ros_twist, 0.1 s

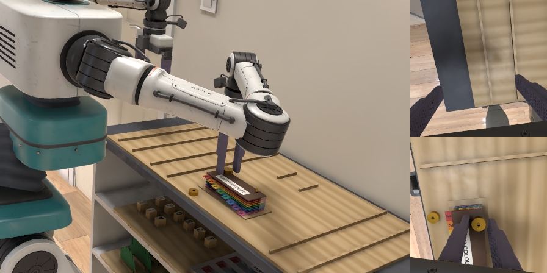R 408 -216 866, 0 0 -100, 97 -24 0, 33. L 410 179 953, 0 0 -100, 0 -100 0, 128. Base. Camera -401 -1131 1399, 58 73 -35, 80 -58 11

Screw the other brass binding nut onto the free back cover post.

right_twist: {linear: {x: -0.007, y: -0.003, z: 0.050}, angular: {x: 0.00, y: 0.00, z: 0.12}}
right_gripper: {position: 0.039}
left_twist: {linear: {x: 0.000, y: 0.000, z: 0.000}, angular: {x: 0.00, y: 0.00, z: 0.00}}
left_gripper: {position: 0.128}
cmd_vel: {linear: {x: 0.000, y: 0.000}, angular: {z: 0.00}}
